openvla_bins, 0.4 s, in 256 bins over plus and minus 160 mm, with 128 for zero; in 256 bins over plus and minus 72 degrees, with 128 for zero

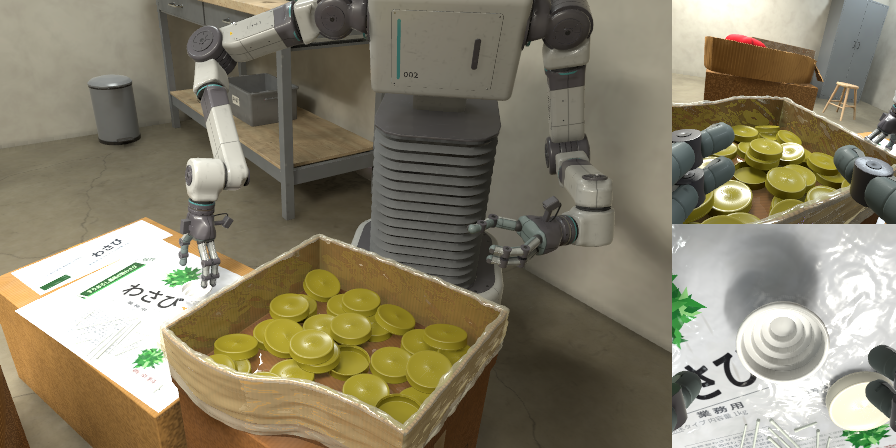R -332 109 1283, -17 93 33, 67 36 -65, 102, tips 0 -60 146, 12 59 147, -12 59 147. L 280 32 1010, -96 12 -25, -27 -57 77, 61, tips 0 40 146, 12 -38 147, -12 -38 147. Camera 1122, 1 -89 -46

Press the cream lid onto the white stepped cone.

123 152 89 134 122 119 209 128 128 128 128 128 128 128 129 128 128 128 128 128 128 128 123 128 128 128 128 128 128 128 128 128
